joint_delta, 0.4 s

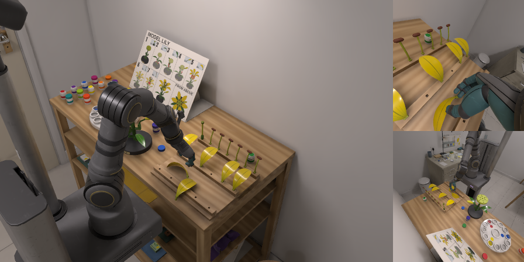R joints 41 12 58 131 135 -44 -39, 405 44 94, 19 36 -91, 8 -93 -35, 28, tips 13 19 105, 18 59 106, 4 60 106. Torso joints 592. Base. Camera -238 -669 1022, 54 55 -64, 71 -70 0

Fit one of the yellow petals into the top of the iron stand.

R430548460541452259506501t500500500i500500500 B500500500
